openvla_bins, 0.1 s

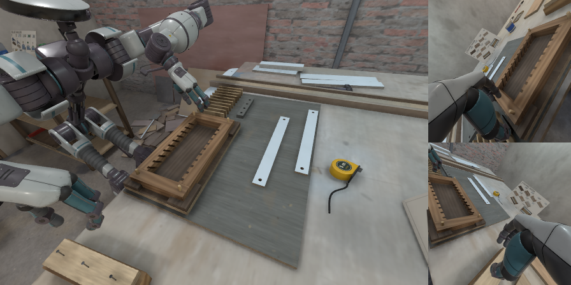R -275 147 386, 8 76 65, 99 -11 1, 53, tips 21 21 153, 30 94 155, 6 95 155. L -81 -164 832, 32 61 72, -68 -39 62, 73, tips 21 -12 153, 30 -105 155, 5 -107 154. Base. Camera 525, -8 -76 -65

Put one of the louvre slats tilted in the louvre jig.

128 128 128 128 128 128 113 128 128 128 128 128 128 128 128 128 131 127 130 128 136 140 119 128 126 128 128 131 128 128 131 128 128 128 128
